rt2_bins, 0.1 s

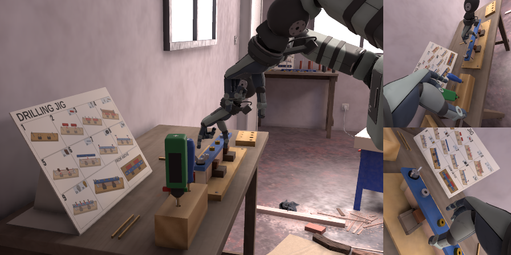R 561 -41 98, -1 1 -100, 97 26 -1, 46, tips 12 -1 104, 13 79 106, 5 37 62, -8 33 55. L 415 319 282, 1 0 -100, -86 51 -1, 48, tips 13 2 105, 12 -80 106, 5 -36 62, -9 -34 55. Base. Camera 303 1098 432, 27 -94 -23, -96 -27 0

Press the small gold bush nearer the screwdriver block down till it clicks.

0 128 128 128 128 128 128 114 129 129 128 127 127 127 128 128 128 128 128 128 128 128 128 128 128 128 105 128 128 128 128 128 128 128 128 128 128 128 128 128 128 128
